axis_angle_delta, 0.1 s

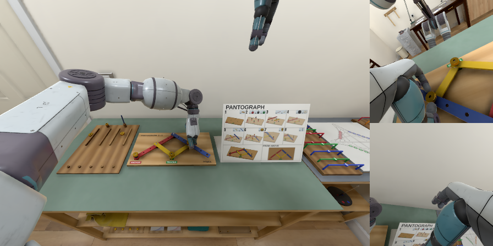R 689 -14 528, 0 0 -100, 99 -11 0, 119, tips 21 -14 152, 30 130 154, 6 130 155. L 655 165 41, -2 3 -100, 88 48 -1, 16, tips 24 -33 132, 26 -82 135, 9 -55 80. Base. Camera 211 30 570, 72 27 -63, 35 -94 0

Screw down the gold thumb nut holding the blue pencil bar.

right position: 0.0 0.0 0.0; rotation: -0.15 -0.58 0.80 0.2; thumb: 0.0 0.0 0.0; index: 0.0 0.0 0.0; middle: 0.0 0.0 0.0
left position: 0.1 0.2 0.3; rotation: -0.02 0.01 1.00 29.6; gripper: 1.6; thumb: 0.0 -0.1 0.1; index: 0.0 0.0 0.0; middle: 0.0 0.0 0.8
base: 0.0 0.0 0.0
